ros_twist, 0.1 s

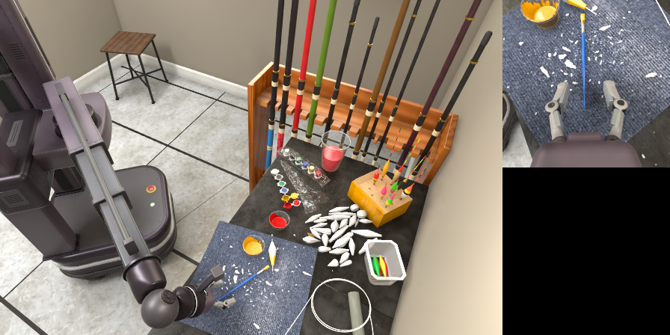R 443 -743 35, 69 26 -68, 35 -94 0, 44. Camera 428 -1068 841, 17 65 -74, 97 -26 -1

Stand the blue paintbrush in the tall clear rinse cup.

twist: {linear: {x: -0.006, y: 0.001, z: -0.007}, angular: {x: 0.00, y: 0.00, z: 0.00}}
gripper: {position: 0.014}
